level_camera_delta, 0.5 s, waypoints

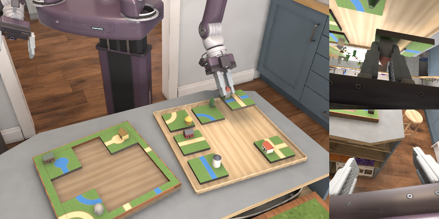R -508 477 947, 23 50 -84, -77 -43 -46, 94. L 213 584 859, 25 73 -63, 93 -1 37, 21. Base. Camera 688, 0 61 79, 100 0 0

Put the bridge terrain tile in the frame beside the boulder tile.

R500500499 L400487328499493500479 B500500500
